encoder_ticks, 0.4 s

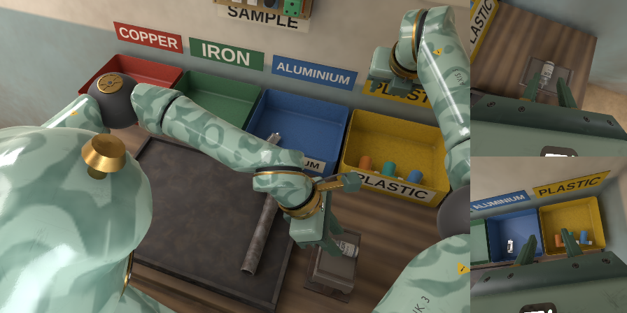R joints 120 25 -100 55 -110 83 -3, 735 -218 255, 51 7 -86, 15 -99 1, 49. L joints 109 -6 -98 89 -110 56 7, 434 -222 123, 14 -57 -81, -98 -22 -2, 34. Torso joints 261. Base. Camera 86 -189 711, 58 29 -76, 45 -89 0
3415,2331,914,2668,794,2994,2019,49,3288,1985,938,3063,793,2688,2126,34,261,0,0,2048

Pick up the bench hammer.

3415,2331,914,2669,793,2994,2020,49,3339,1978,912,3135,637,2758,2433,34,261,0,0,2048
